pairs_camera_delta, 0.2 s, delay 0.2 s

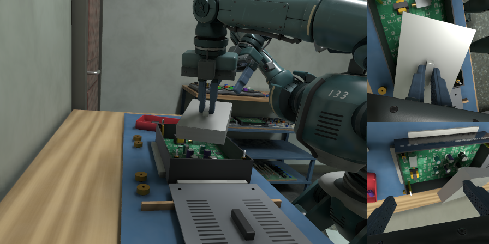R 115 -94 761, -52 84 -14, 44 12 -89, 110. L 54 -34 613, -1 90 44, 97 12 -22, 11. Base. Camera 272, 10 -96 -24

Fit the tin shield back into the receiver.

R: position x=-31 y=-3 z=+16 rotation rx=-10.1 ry=+33.5 rz=-11.8 | L: position x=-3 y=+6 z=+15 rotation rx=-5.0 ry=-12.5 rz=-2.9 grip=-11 | base forward=+0 left=+0 turn_left=+0.0
